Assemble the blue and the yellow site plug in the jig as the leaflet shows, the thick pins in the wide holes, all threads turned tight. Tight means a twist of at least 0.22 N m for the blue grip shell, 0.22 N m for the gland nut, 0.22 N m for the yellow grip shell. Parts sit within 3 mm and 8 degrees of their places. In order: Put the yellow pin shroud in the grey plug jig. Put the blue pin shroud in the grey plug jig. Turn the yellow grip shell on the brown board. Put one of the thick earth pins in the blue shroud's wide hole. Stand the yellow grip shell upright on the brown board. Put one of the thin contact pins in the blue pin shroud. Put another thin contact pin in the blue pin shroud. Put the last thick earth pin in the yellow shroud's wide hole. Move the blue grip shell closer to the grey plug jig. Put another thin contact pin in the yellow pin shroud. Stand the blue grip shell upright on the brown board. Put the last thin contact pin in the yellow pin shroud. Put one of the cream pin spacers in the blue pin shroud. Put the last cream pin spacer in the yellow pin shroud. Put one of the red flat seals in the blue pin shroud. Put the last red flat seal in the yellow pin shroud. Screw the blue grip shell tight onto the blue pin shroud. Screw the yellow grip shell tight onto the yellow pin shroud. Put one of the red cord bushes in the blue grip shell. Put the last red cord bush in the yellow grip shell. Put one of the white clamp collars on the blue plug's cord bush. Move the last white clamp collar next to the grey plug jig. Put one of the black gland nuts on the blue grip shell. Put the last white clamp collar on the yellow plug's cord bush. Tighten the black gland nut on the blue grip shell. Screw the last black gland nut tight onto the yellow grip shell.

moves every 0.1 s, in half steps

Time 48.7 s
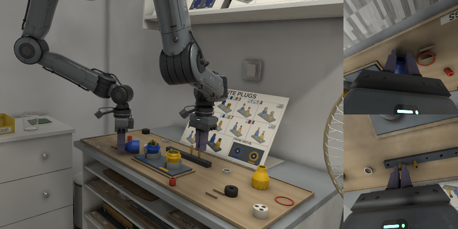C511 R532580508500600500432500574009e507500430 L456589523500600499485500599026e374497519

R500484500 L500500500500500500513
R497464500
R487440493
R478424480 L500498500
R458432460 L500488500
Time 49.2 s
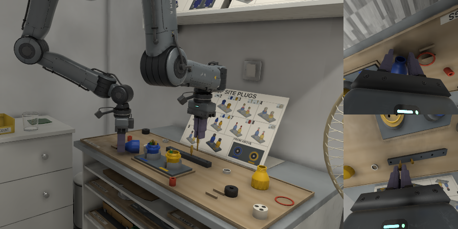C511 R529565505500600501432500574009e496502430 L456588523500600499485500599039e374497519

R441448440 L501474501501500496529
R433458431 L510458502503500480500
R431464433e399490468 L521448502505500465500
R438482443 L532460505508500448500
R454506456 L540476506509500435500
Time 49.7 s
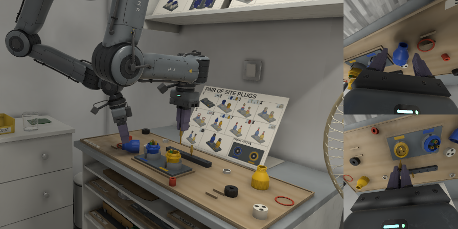C511 R512557488500600500432500574009e470501420 L461578523531595504485500599068e363491526

R473532476 L542486506509500429500
R492550491 L540492506509500432500
R501544499 L528500506509500449500
R500530500 L516508504506500469500
R499520501 L506508503503500486500
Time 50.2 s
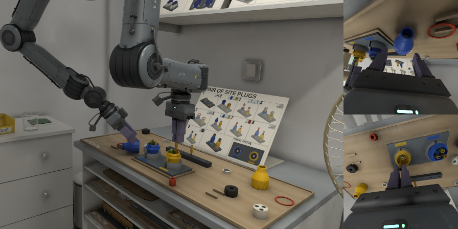C511 R510567486500600499432500574009e482501410 L469577525569572510486500599068e357487528

R500516500
hold
L499502499
hold
hold
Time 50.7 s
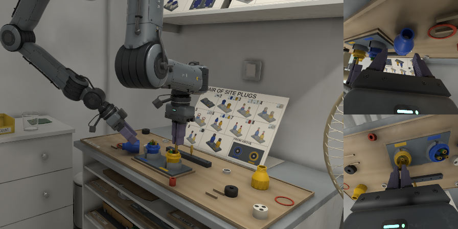C511 R510568486500600500432500574009e485501409 L469578525570571510486500599068e357487528

R500514500 L503496503
R500526500 L503496506
R500530500 L501516504500500497500
R500526500501500501510 L500540503
R500516500500500500509 L500544500500500500500
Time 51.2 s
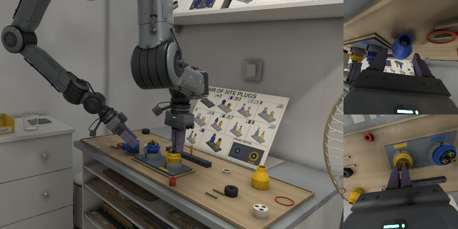C511 R510574486500600500432500574009e494501406 L469583526570570510486500599068e359488527

R500504500500500500500 L501536499
L500526500
R500498500 L500516500500500500460
R503484503500496500500 L500508500500500500460
R506472511500490500504 L499502501500500500460
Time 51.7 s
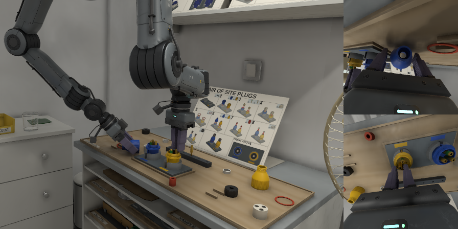C511 R510572487500600500431500572018e493501407 L470588525570570510486500599068e362491526

R517478537500466500500 L499500501
R530490565500440500500e536506580 L499500501500500500460
R542502582500426500500e575498591 L503500503500500500460
R543510587500422500500 L501500501500500500490
R543514584500422500500 L501500499500500500490
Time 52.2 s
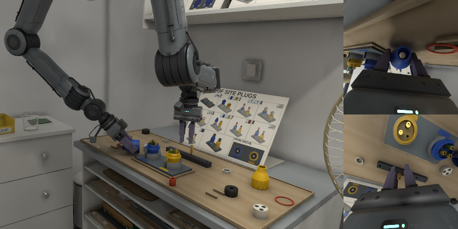C511 R519572506500600500402500519022e505501427 L469588526570570510486500599053e362491526

R539516577500428500500 L500500500500500500490
R526522553500450500500
R511530526500474500500
R501530507 L497500497
R501522501503498500478
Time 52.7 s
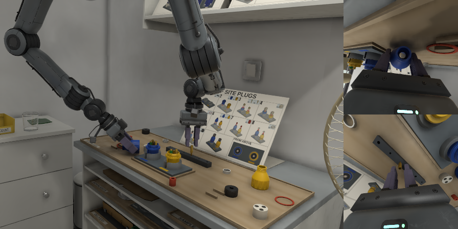C511 R524579516500600499401500486022e519494440 L469588525570570510485500599053e362491526

hold
R501504499
R500500500500502500500
hold
hold
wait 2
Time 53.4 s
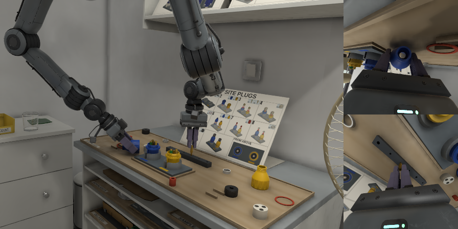C511 R524579516500600500401500487009e519494439 L469588526570570510485500599053e362491526

R499484501 L500486497499504504500
R497464500 L499476496498514510500
R489440491 L497482494500534525500
R479424481499498501500e419526503 L493494490501552538500
R472434466e356538504 L490498493504554541500
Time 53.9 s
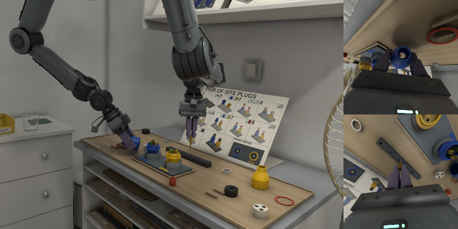C511 R522567514500600501401500486009e511498438 L469584524557582495509500600053e363488537

R464460449e336532493 L486500494508548537500
R458472434e350514476 L486502491510548535500
R454468425e366502458 L490502493515554538500
R451468425e392496438 L492498500521560541500
R453486432499502499500e437496424 L489498500528562540500
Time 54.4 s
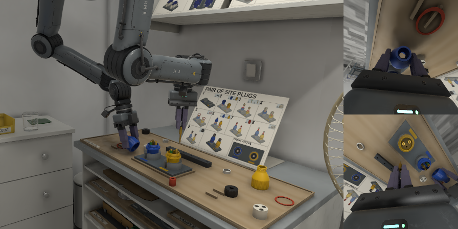C511 R511557497500600500401500486009e472501429 L465584523520597487556500583053e379491547

R464508449e490500421 L490500504534564537500
R480534474e546506427 L494502506536564532500
R494548494e578506446 L497500508539562529500
R500542500e568504470 L498502510542562523500
R500530500 L501502507545564517500
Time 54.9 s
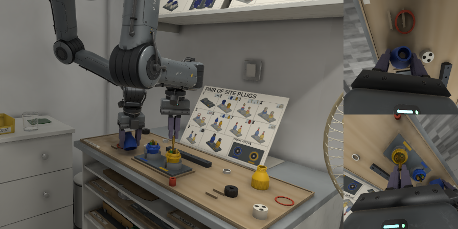C511 R506565490501600499401501487009e483502413 L464584524493598520593499537053e400495548

R499520501 L501502507548562512500
R500514500 L506502506547560505500
L507502507545560500500
L506502506542558498500
L504508504535548493500
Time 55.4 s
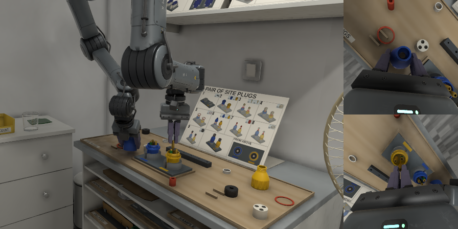C511 R506568490500600500401500487009e488502411 L465585526513579560598500479053e424490553

L504516501524534493500
L503518500513518496500
L500516500
hold
hold
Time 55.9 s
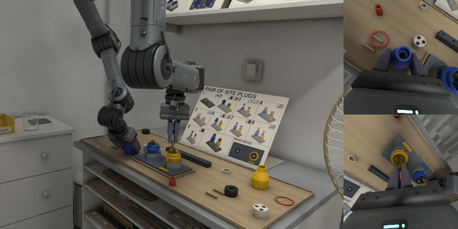C511 R506568490500600500401500487009e488502411 L466588527526571566593500463053e434488550

R500502500 L499504499499500501511
R499514501
R500524500
R500528500
R500526500501498501510 L499500499
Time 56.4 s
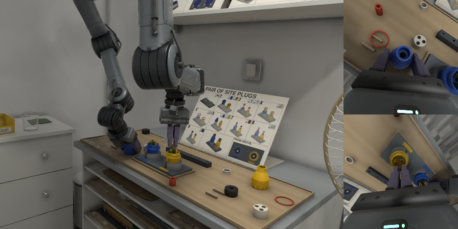C511 R506573490500600499401500487009e495501410 L466589527526571566593500463064e434488549

R500516500 L500484500
R500506500500500500500 L499466501
L497438500499496501500
R500496500 L500418500496486501486
R501484499 L507436507486464503500
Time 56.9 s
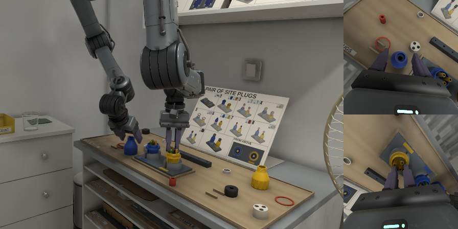C511 R506574490500600500401500486019e497501409 L466576527522573565595500468064e423489555

R504472493500502500531 L511466511476440504500e397528480
R523470469500504500500 L514488514472428503500e409534455
R543474444500506500500 L515500510470428498500
R556484426499508499500 L518506507469428494500
R560494421499510499500 L518506507469426488500
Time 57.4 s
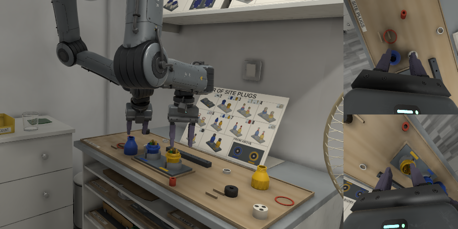C511 R514568479500600500400500491050e484501406 L470572529485588544595501531050e401498541

R560500424500510500500e466490474 L520506509473426484500
R556500428500510500500e461492483 L523506506475426480500
R542500445e472494491 L525512506478426477500
R526500466499504499500 L527518507482426476500
R513500485 L531526509485428473500
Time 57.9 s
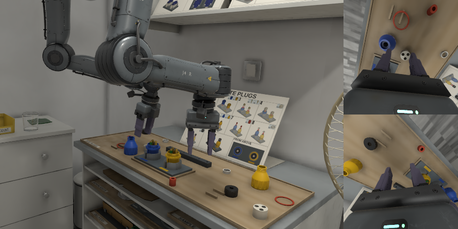C511 R527568463500600500400500498050e476499402 L476575532484598510552500585050e397502521

L530532510489430472500
L523530509493446476500
L517522506497464483500
L508512503500482492500
hold
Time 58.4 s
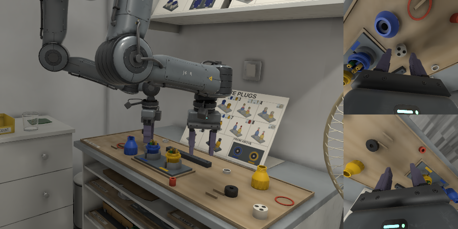C511 R527568462500600500400500498050e477499401 L482581534500600500511500599050e397502513

hold
hold
R503500500
R508500500
R520502497501502499500e497502508
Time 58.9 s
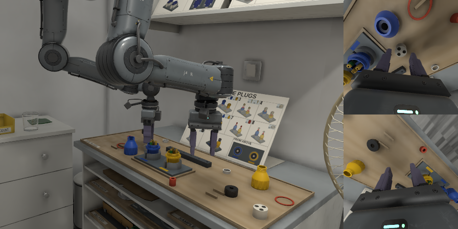C511 R529568462500600500400500499050e477499402 L482581533500600500511500599050e397502514

R535502493e498502510
R547502488501504499500e500502514
R560502484501504496500e501502516
R568504475501504496500e500504517
R573504465501506496500e498504521
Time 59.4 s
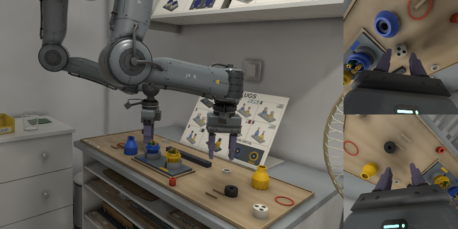C511 R544569457502600501400502503050e476500407 L482581533500600500511500599050e397502514

R574506456501506496500e498502521
R570510443500506497500e500502520
R563510433499506499500e500502520
R553512426499506499500e497502520
R539516423499506499500e496504518
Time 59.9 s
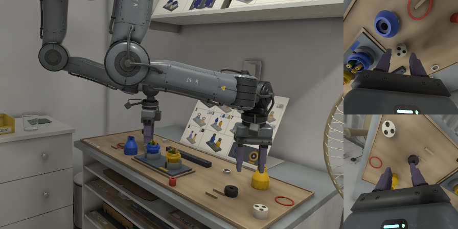C511 R561572440503600502400503508050e476501415 L482581534500600500511500599050e397502514

R525518422497506500500e497502517
R516518425499504501500e497500517
R506518432499504501500e496500516
R498516441497504503500e494500511
R493514453e497500508
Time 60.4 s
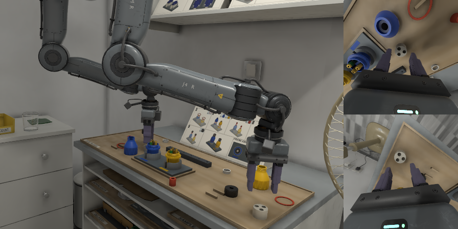C511 R563577422501600501401501512050e475502420 L482581533500600500511500599050e397502514

R493510467499502501500e497500506
R496506479e499500501
R497502491e499500499
Re499500499
hold
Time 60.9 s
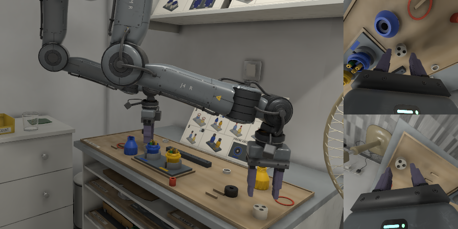C511 R562578419500600500401500513050e474502421 L482581533500600500511500599050e397502514

hold
R499514499499500501500 L500508500
R499528499 L500518500
R500536500 L500524500
R501536501 L500524500
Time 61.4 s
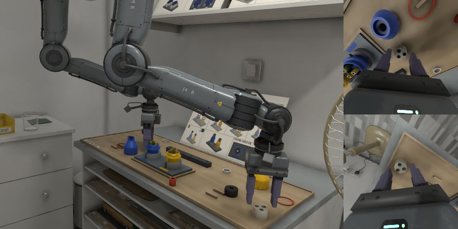C511 R562584419500600500401500513050e476502420 L482585533500600500511500599050e398502514

R500530500 L500520500
R500520500 L500514500
R500508500 L500508500
R500502500
hold
R500500500500500500460 L500500500500500500460
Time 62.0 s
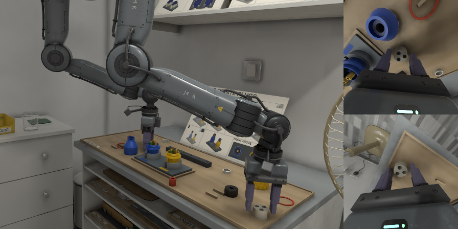C511 R562588419500600500401500513050e477502419 L482588534500600500511500599050e399502515

R500500500500500500460 L500500500500500500460
R500500500500500500460 L500500500500500500460
L500500500500500500460
R500500500500500500460 L500500500500500500490
R500500500500500500490 L500500500500500500490
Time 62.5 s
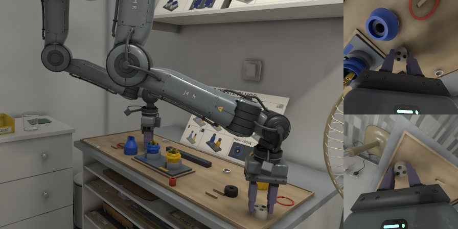C511 R562588419500600500401500513035e477502419 L482588534500600500511500599034e399502515

R500500500500500500490 L500500500500500500490
R500500500500500500490
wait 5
L500486497
L502468490499498499500
L506452472499494496500
L510440451500490494500
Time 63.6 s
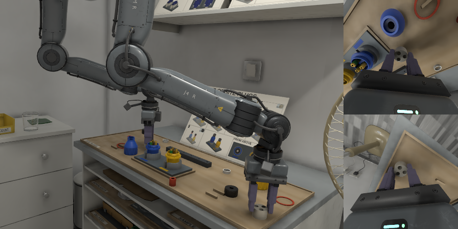C511 R562588419500600500401500513035e477502419 L483580529503600500508500600034e396502513

L512434435500488494500
L513436431500488492500
L516448425499488490500
L515460424499486490500
L512476441499488493500
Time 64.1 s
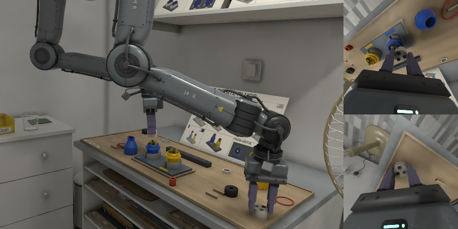C511 R562588419500600500401500513035e477502419 L487565509511599500495500600034e391502514

R500500500 L507488462500494494500
L506496483500498497500
L501500496
hold
hold
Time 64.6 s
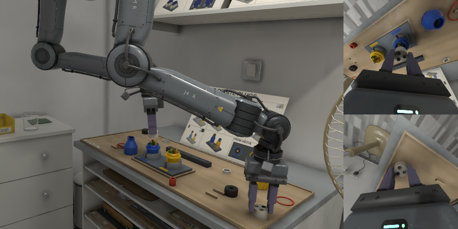C511 R562588418500600500401500513035e477502419 L487565506512599501493500600034e391502515

L500512500
L501524499
L501524499
L501520501
L501516501
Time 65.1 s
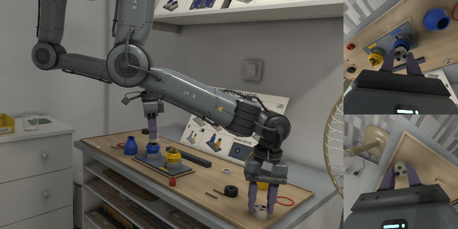C511 R562588419500600500401500513035e477502419 L488570506512599501494500600034e392502515

L497518500
L499506499
L497506500
L497508500500500503500
L497510500500500506500
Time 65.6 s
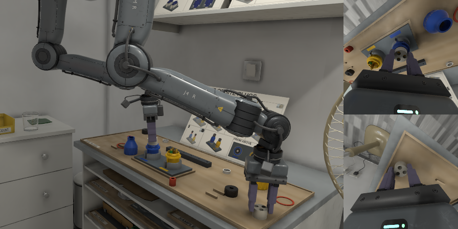C511 R562588419500600500401500513035e477502419 L487572506511599501494500600034e392502514

L503510500500500511500
L506510500500500514500
L506504500498500510500
L500500500
hold
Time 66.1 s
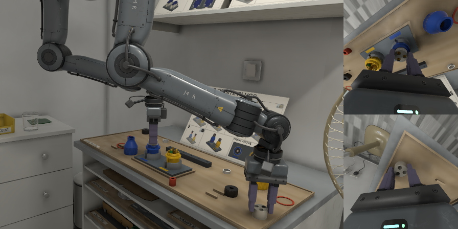C511 R562588419500600500401500513035e477502419 L488574506503600500494500600034e397502513

hold
R497486503500502500500 L500508500500500503500
R496476507 L500514500500500506500
R496484507e493498496
R497496503e502498482
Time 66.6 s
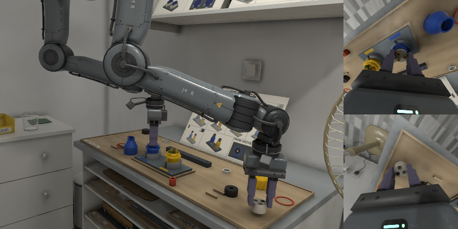C511 R561585420500600500401500514035e476502419 L488575506501600500494500600034e399502513

Re507500473
Re510500470
Re512498472
Re516498470 L500500500500500500511
R486492517503506500500
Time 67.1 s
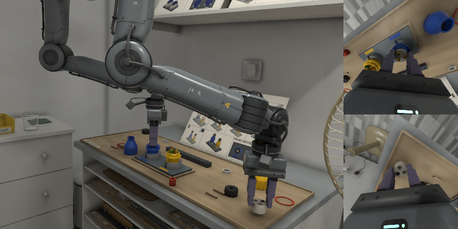C511 R561584420500600499401500514035e478501410 L488575506501600500494500600034e399502513

R463482545503514500500e465496507
R444480569503520500500e449492508
R440480573504522499500e443490505
R440478573504522499500 L500492500
R440478573504522499500 L499478501500498500470
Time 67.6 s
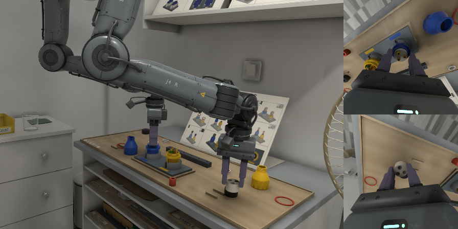C511 R546578438501600503406500533035e465499411 L488574506501600500493500600045e399502513

R440478573504524499500 L484472518500494500500
R438478574504524499500 L464472541500488500500
R438480574504522499500 L447484560501482501500
R440480573504522499500 L441498569501478501500
R441478574504522499500 L438508571500478500500
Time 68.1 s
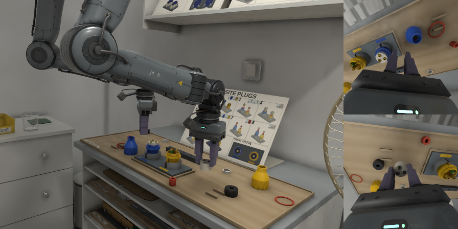C511 R529572458504600506415500553035e458495402 L476570520500600500478500598016e388501512

R440478576504522499500 L437512573500478500500
R440478573504522499500 L437512573500478500500
R440476573504522499500 L440512573500478500500
R440480573504522499500 L440514570501478501500
R441482571503520497500 L441516569501478501500
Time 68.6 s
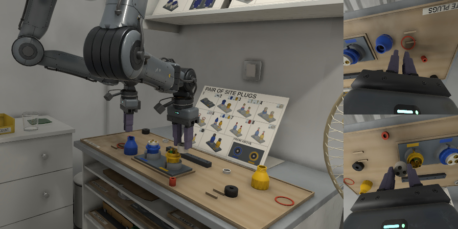C511 R512566478508599508429500570035e474495391 L459573540500600500458500591015e380498501

R451486556501516499500 L453514555500482500500
R467492535500512500500 L468510536500488500500
R480496520501506501500 L483506520
hold
hold
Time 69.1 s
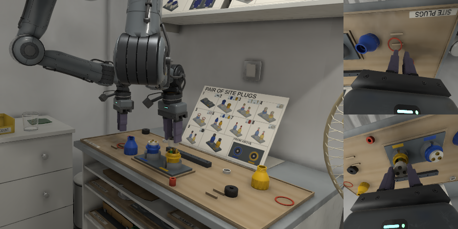C511 R506565485509599508435500576035e486498394 L452575547500600499452501588015e381498496

hold
L500500500
hold
R500502500 L500502500
R500512503 L500512500
R500522503 L500524500
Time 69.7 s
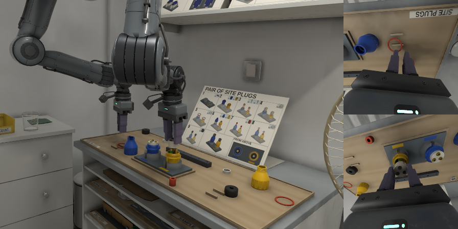C511 R506567486509599508434500575035e485498395 L452577547500600500452500588015e381498496

R500522503 L500542500
R501518501 L500554500
R503516500 L500548500
R500510500 L500536500
R499506499 L500524500
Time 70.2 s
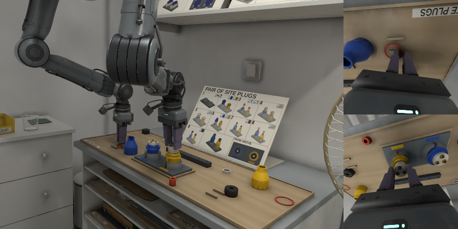C511 R506571486509599508434500575035e482498396 L452589547500600499452501588015e384499498

R497506497 L500516500
R499506499499500501500
R500508500496500504500 L500502500500500500484
R503510503491500508500
R503510503490500510500
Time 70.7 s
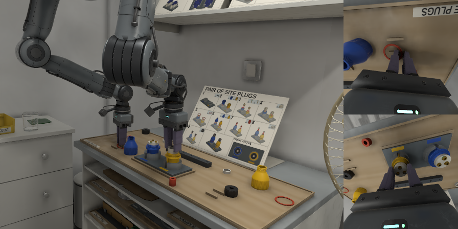C511 R506573486504600504434500575035e480499399 L452590547500600500452501588016e385499499

R501504501493500507500
R500500500
hold
hold
hold
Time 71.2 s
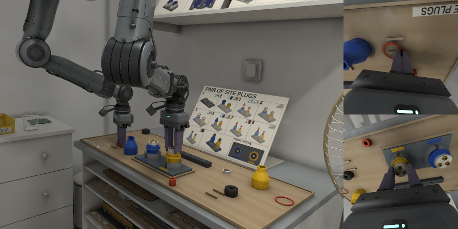C511 R506573486502600502434500575035e479499402 L452590547500600500452500588005e384499499

hold
R500506500499500501500 L501488496
R501512501496500504511 L503470494
R501510501 L513444487
L523426478499500499500
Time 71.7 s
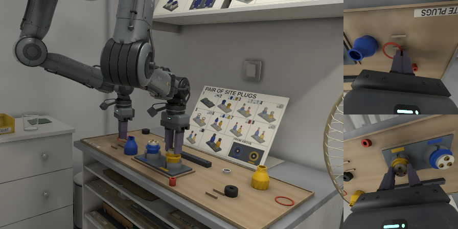C511 R507575486500600500434500575040e478500404 L454581545501600500452501588005e382498498

L534424461496500496500
R499498499 L544434451494498494500
R501484499 L556456440494498494500
R510474496500502500470 L563478430496500493500
R536474482500508500500 L570492426494502491500
